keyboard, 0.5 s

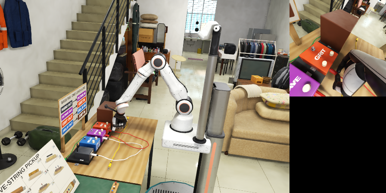R -197 873 1614, -23 94 -24, 8 26 96, 0, tips 23 52 155, 26 78 155, 9 64 89, -15 61 80, -31 60 72. Base. Camera 910, 2 33 95, 100 -6 0

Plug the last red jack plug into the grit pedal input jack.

> d7 f3 s2
